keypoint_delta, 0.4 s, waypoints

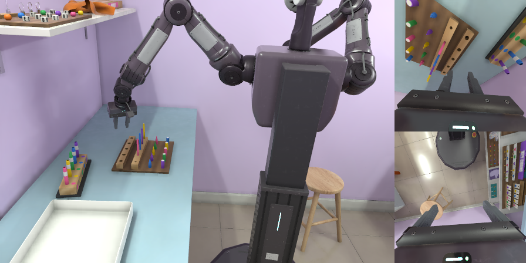R 420 487 1417, 0 100 0, -99 0 14, 110. L -302 538 1206, -17 92 35, -90 -1 -43, 36. Base. Camera 730, 2 42 91, 100 -5 0

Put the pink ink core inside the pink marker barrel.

R500500500500500500500500500 L552535514517501518525501494 B500500500
